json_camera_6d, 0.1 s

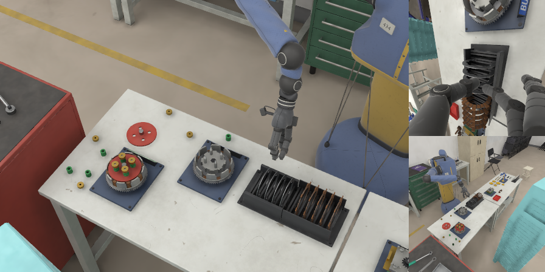R 251 65 1935, -14 92 36, 46 -26 85, 46, tips 0 -5 173, 15 103 172, -15 23 178. Base. Camera 1749, -3 -62 -79
{"arm": {"position": [0.251, 0.065, 1.935], "rotation": [-0.874, -0.285, 0.393, 0.465, -0.259, 0.847], "gripper": 0.046, "thumb": [0.000, -0.005, 0.173], "index": [0.015, 0.103, 0.172], "middle": [-0.015, 0.023, 0.178]}, "base": [0.000, 0.000, 0.000]}

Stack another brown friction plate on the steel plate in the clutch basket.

{"arm": {"position": [0.287, 0.085, 1.912], "rotation": [-0.665, -0.355, 0.657, 0.744, -0.247, 0.620], "gripper": 0.045, "thumb": [0.000, -0.005, 0.173], "index": [0.015, 0.103, 0.172], "middle": [-0.015, 0.024, 0.178]}, "base": [0.000, 0.000, 0.000]}
